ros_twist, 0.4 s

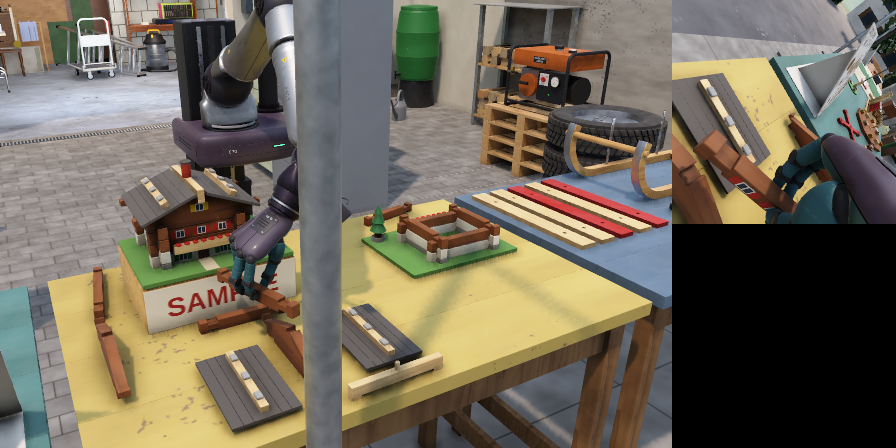R 625 -166 115, -21 -7 -98, 32 -95 0, 13, tips 16 33 124, 24 60 125, 7 61 125, -10 43 56, -22 42 51. Base. Camera 1502 -489 616, -81 44 -38, 48 88 0

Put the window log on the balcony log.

twist: {linear: {x: -0.037, y: 0.228, z: 0.056}, angular: {x: -0.01, y: -0.01, z: 0.46}}
gripper: {position: 0.000}
thumb: {thumb_x: 0.000, thumb_y: 0.000, thumb_z: 0.000}
index: {index_x: 0.000, index_y: 0.000, index_z: 0.000}
middle: {middle_x: 0.000, middle_y: 0.000, middle_z: 0.000}
ring: {ring_x: 0.000, ring_y: 0.000, ring_z: 0.000}
little: {little_x: 0.000, little_y: 0.000, little_z: 0.000}
cmd_vel: {linear: {x: 0.000, y: 0.000}, angular: {z: 0.000}}
